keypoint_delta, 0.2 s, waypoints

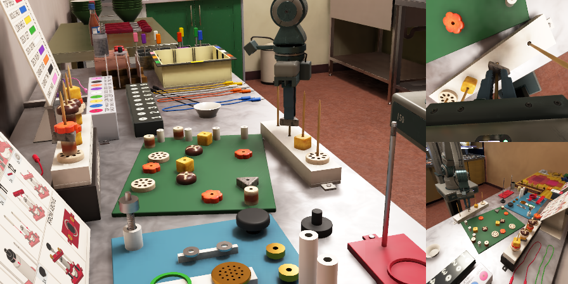R 155 331 1055, 1 100 0, 31 0 95, 13. Base. Camera 422, -2 35 94, 100 5 0

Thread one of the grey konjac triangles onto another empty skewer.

R494497503520499492520499492 B500500500
